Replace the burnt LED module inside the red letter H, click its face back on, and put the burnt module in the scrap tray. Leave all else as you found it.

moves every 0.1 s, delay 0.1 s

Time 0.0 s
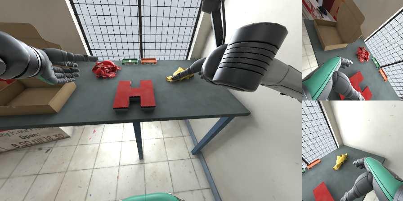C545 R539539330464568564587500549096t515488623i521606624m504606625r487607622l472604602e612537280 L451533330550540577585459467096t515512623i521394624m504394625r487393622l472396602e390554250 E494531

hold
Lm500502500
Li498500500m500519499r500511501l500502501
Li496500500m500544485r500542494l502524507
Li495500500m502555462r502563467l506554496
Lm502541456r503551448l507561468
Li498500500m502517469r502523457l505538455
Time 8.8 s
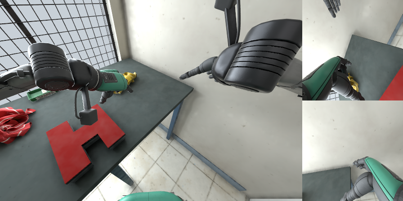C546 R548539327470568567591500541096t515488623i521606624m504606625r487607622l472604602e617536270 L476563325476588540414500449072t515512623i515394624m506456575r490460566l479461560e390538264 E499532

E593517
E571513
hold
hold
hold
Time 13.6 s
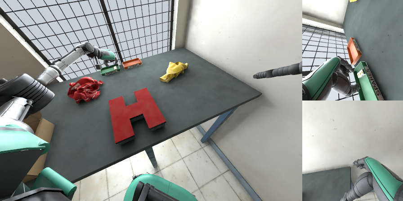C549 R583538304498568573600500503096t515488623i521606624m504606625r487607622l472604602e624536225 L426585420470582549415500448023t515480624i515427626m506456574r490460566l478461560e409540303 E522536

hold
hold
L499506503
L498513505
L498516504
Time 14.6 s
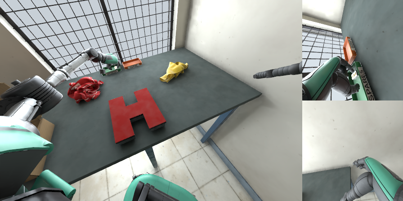C549 R583538304498568573600500503096t515488623i521606624m504606625r487607622l472604602e624536225 L427592422470582550414500448023t515480624i515427625m506456574r490460566l478461560e413544305 E522536

L500506500
hold
Lt501500500
Li500499500
Lt501496500i500503500
L500501500t501494500i500505500
L500500500
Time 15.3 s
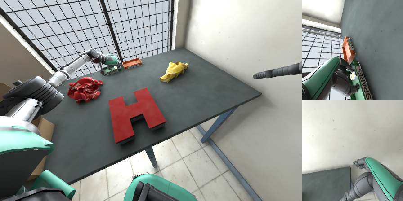C549 R583538304498568573600500503096t515488623i521606624m504606625r487607622l472604602e624536225 L426594422470581550414500448022t514479624i515428626m506456574r490460566l478461560e413544305 E522536

Lt501495500i500506500
L500500500t501495500i500506500
Li500506500
Lt501495500i501507500
Lt501495500i501507500
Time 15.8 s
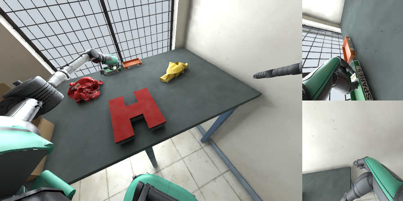C549 R583538304498568573600500503096t515488623i521606624m504606625r487607622l472604602e624536225 L426593422470582550414500448011t515472625i515435626m506456574r490460566l478461560e413544305 E522536

L500500500t500495500i501507500
Lt500499500i500504499
Lt500494498i501509497m500500499r500500499l500500499
Lt501488496i502513495m500500497r500500497l501500497
Lt501487496i502513496
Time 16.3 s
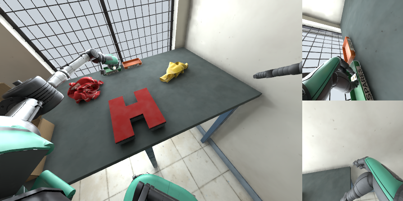C549 R583538304498568573600500503096t515488623i521606624m504606625r487607622l472604602e624536225 L427593422470582550414500448006t515469625i515440626m506456574r490460566l478461559e413544305 E522536

Lt501492498i501508498m500500497r500500497l501499497
Lt501494498i501506498m500500497r500500497l501500498
L500498500i501507498m500500497l500500498
L500488500m500500497r500500497l500500498
L501476498m500500497
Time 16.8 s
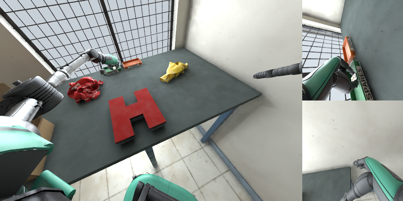C549 R583538304498568573600500503096t515488623i521606624m504606625r487607622l472604602e624536225 L427593422470582549414500448006t516469624i515440626m506456569r490460561l479460555e413544305 E522536

L506471486
L512474472500499500500t500493499m500500498r500499499l500499499e469484479
L517484460500498500500t500493498
L521494453499498499500t500491498i501509497m500500498r500499499l500499499
L523501449499498499500t501490497i502510496m500499498r500499498l500499498
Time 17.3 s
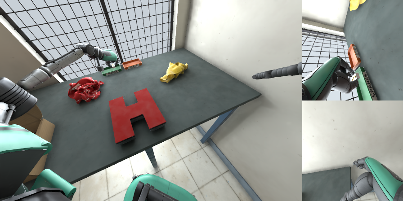C549 R583539304498568573600500503096t515488623i521606624m504606625r487607622l472604602e624536225 L433581409469581549415500447006t515469624i515440626m506456566r490459559l478459553e401538297 E522536

L523501450499498500500t500489497i502512496m500499498
L523501449499498500500t500487496i502513495
L523501449499498499500t501486496i502514495m500500499r499499499
L522501449499498499500
L522500450499498500500m500500499r500499499
